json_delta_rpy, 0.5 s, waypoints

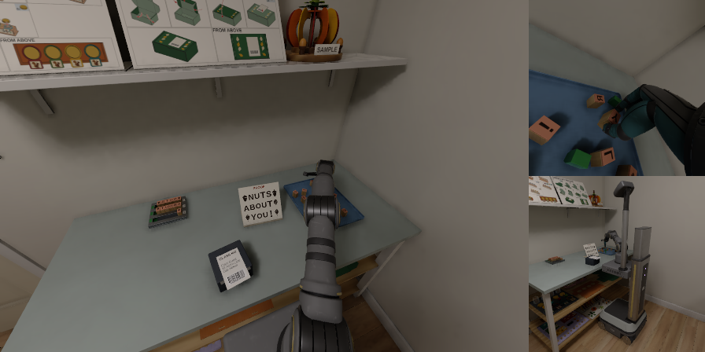R 603 -400 59, 6 -6 -100, 73 -68 8, 10, tips 13 23 104, 13 55 105, 5 36 57. Base. Camera 21 127 676, 74 -28 -62, -36 -93 0

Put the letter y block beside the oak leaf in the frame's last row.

{"arm": {"position": {"x": -79.7, "y": 17.6, "z": 32.9}, "rotation": {"roll": 0.7, "pitch": 0.1, "yaw": 18.6}, "grip": 0.00, "thumb": {"thumb_x": 1.0, "thumb_y": 8.5, "thumb_z": -2.0}, "index": {"index_x": 1.1, "index_y": -7.7, "index_z": -2.1}, "middle": {"middle_x": 0.0, "middle_y": 0.0, "middle_z": -3.0}}, "base": {"forward": 0.1, "left": 0.1, "turn_left": 0.0}}
